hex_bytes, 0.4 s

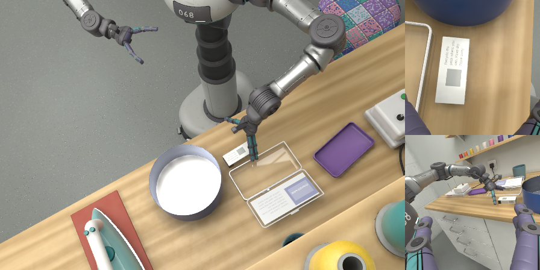R -257 863 646, 89 7 -44, -45 25 -86, 83, tips 0 -50 96, 8 49 97, -8 49 97. L -19 1024 413, -43 87 -25, -51 0 86, 83, tips 0 72 79, 8 -72 80, -8 -73 80. Camera 1927, -11 91 39, 99 12 0

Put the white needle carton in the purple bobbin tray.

8008008008008008000008008008008008008008008008008207DE7F688B7FA7260008007A185680088386B800876862
